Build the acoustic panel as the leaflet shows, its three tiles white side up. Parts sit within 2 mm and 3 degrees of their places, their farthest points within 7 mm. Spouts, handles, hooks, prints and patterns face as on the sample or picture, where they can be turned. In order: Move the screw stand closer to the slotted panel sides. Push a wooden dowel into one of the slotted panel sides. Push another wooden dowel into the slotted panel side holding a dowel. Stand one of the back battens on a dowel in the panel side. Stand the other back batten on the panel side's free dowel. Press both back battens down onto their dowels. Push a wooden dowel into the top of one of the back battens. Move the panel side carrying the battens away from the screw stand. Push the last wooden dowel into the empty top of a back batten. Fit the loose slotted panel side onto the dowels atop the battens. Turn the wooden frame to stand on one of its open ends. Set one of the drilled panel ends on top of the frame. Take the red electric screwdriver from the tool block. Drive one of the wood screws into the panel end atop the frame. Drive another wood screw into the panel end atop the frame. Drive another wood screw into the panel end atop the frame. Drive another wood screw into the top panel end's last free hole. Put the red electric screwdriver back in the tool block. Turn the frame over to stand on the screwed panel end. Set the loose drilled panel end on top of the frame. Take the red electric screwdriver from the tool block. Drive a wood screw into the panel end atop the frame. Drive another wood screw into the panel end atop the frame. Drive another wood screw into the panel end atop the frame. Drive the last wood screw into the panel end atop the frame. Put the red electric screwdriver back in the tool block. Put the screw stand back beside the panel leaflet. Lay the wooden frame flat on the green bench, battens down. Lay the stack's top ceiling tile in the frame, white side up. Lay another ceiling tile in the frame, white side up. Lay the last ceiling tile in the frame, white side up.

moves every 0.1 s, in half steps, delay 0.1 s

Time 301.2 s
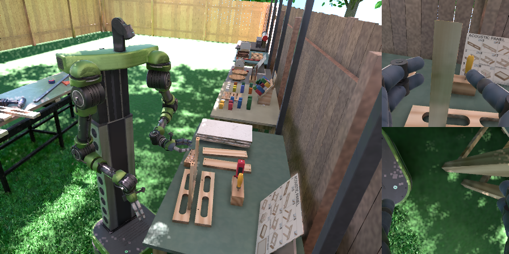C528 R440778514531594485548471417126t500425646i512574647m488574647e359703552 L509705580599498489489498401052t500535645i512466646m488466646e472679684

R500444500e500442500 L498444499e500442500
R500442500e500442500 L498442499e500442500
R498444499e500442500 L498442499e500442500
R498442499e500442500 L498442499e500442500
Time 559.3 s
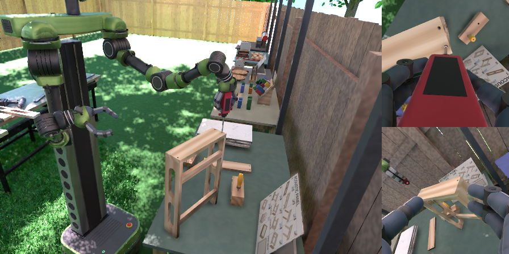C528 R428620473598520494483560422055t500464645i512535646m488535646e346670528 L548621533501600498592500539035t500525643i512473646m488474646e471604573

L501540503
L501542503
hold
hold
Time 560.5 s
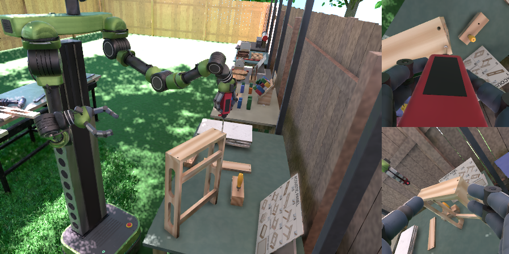C528 R428620473598520494483560422055t500464645i512535646m488535646e346670528 L548622533500600498592500539035t500525643i512473646m488474645e470604573

L500538504
L501538503
L501540503
hold
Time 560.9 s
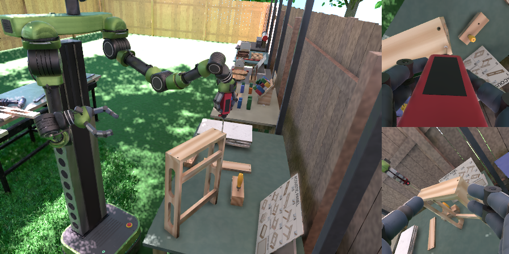C528 R428620473598520494483560422055t500464645i512535646m488535646e346670528 L548622533501600498592500539035t500525643i512473646m488474645e470605573

hold
L501540503
hold
L501542503
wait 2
L503520503
L503498503
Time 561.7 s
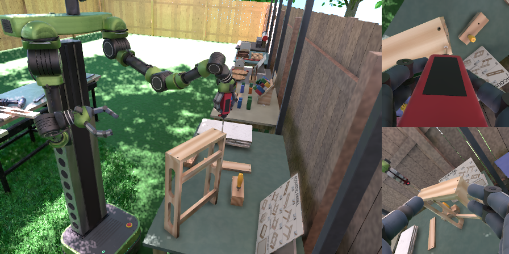C528 R428620474598520494483560422055t500464645i512535646m488535646e346670528 L548622534501600498592500539035t500525643i512473646m488474645e470605573

L503472503
L500448504
L497430512
L493426527
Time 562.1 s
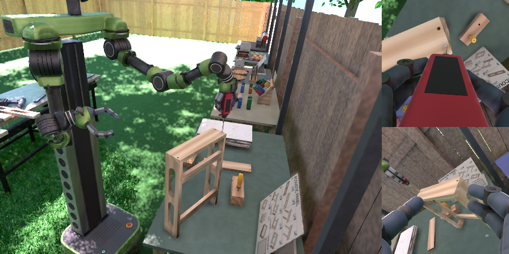C528 R430620473598520494483560422055t500464645i512535646m488535646e346670528 L550620533498600499592502538035t500526643i512474646m488474646e471602573

L488466556
L487516583502500501500
L487560605
L488586614
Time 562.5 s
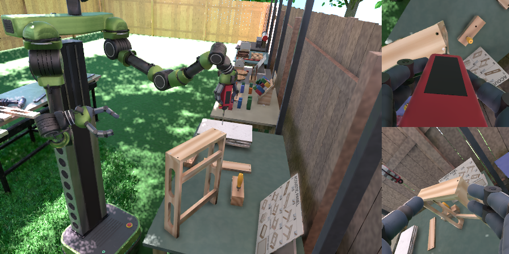C528 R429620473598520494483560422055t500464645i512535646m488535646e346670528 L548615541499600500593501538035t500526643i512474646m488474646e472607577

L485598619
L479602619
L474602617
L470602615
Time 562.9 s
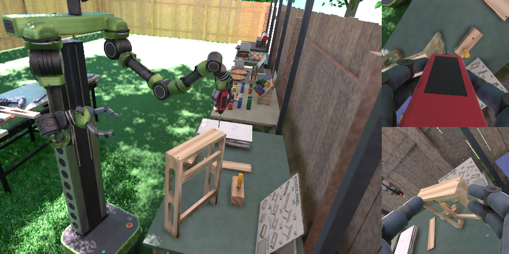C528 R430620473598520495483560422055t500464645i512535646m488535646e346670528 L546630558499600500593501538035t500526643i512474646m488474646e468626588

L469602613
L469604611
L469606611
L468608608502498501500
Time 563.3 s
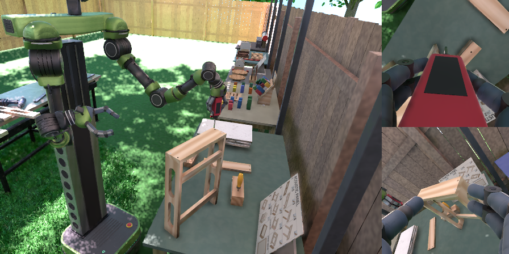C528 R429620474598520495483560422055t500464645i512535646m488535646e346670528 L542645575499600500593501537035t500526643i512474646m488474646e461640599

L467608607
L465608607
L463610606
L461610605
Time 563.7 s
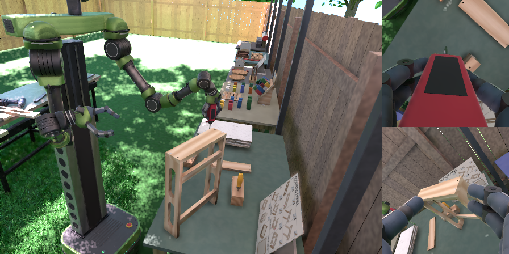C528 R429620474598520495483560422055t500464645i512535646m488535646e346670528 L538662591498600501592501538035t500526643i512474646m488474646e451652609

L460610602
L461610601
L460612598
L458614597498500499500
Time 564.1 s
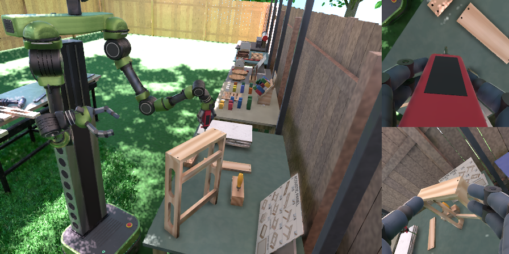C528 R429620474598520495483560422055t500464645i512535646m488535646e346670528 L532679607498600501592501538035t500526643i512474646m488474646e439660618

L457614595
L455616594
L454618589500502500500
L456620586
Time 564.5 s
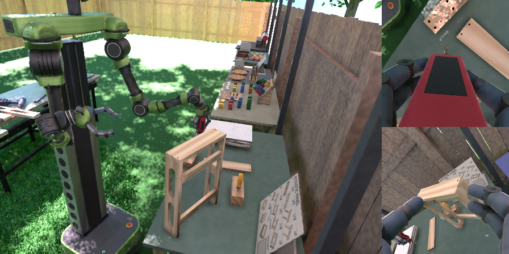C528 R429620474598520495483560422055t500464645i512535646m488535646e346670528 L525699623498600500592502538035t500526643i512474646m488474646e427665624

L460618576
L464614565
L474598543
L483578525
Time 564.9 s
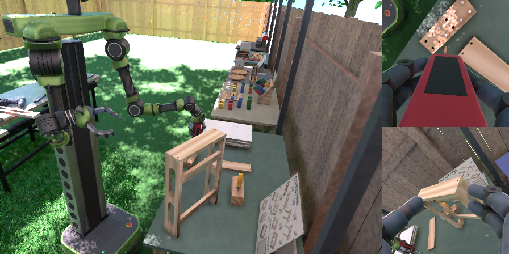C528 R429620474598520494483560422055t500464645i512535646m488535646e346670528 L521715632498600500593502537035t500526643i512474646m488474646e419667627

L491548511
L494524504
hold
hold
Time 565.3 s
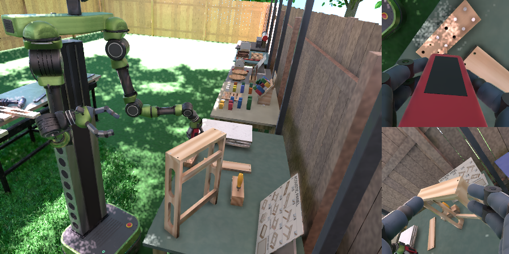C528 R429620474598520494483560422055t500464645i512535646m488535646e346670528 L519724635498600500593502537035t500526643i512474646m488474646e417668627

hold
hold
L497496501498500499500
L498498499
L501508498
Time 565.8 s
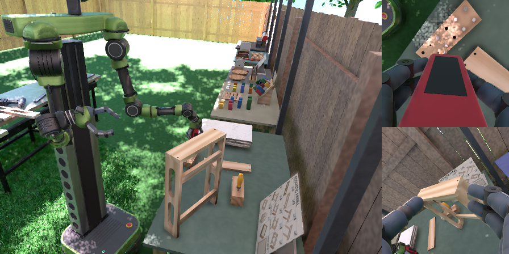C528 R429620474598520494483560422055t500464645i512535646m488535646e346670528 L519724634498600499593502537035t500526643i512474646m488474646e417668627

L500518496m500535485
L500524496
L499524497499500497500
L498520499
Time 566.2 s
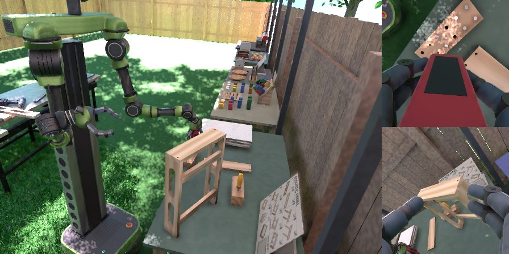C528 R429620474598520494483560422055t500464645i512535646m488535646e346670528 L520728634499600499593502537035t500526643i512474646m488474646e418668627

L498514499
L497510501
hold
L498510499
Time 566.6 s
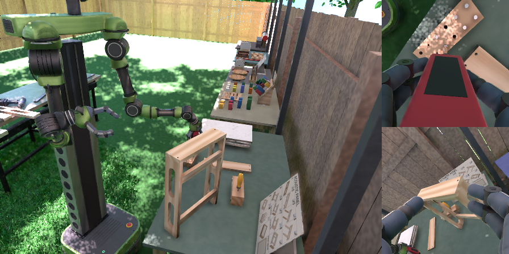C528 R429620474598520494483560422055t500464645i512535646m488535646e346670528 L520728634499600499593501537035t500525643i512474646m488474646e418668627

hold
L498504499
L497498501
hold
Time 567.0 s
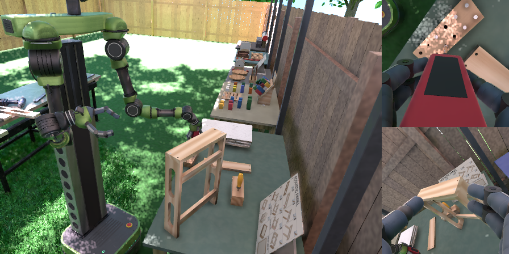C528 R429620473598520494483560422055t500464645i512535646m488535646e346670528 L520729634499600499593501537035t500526643i512474646m488474646e418668627

hold
hold
hold
hold
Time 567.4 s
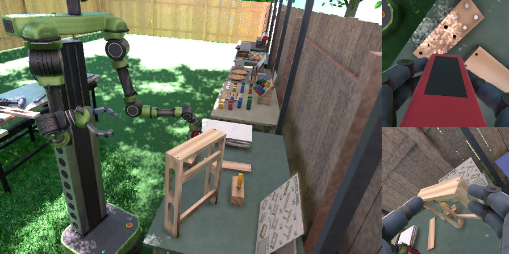C528 R429620474598520494483560422055t500464645i512535646m488535646e346670528 L520729634499600499593501537035t500526643i512474646m488474646e417668627

hold
L498480499
L497460501
L500438500
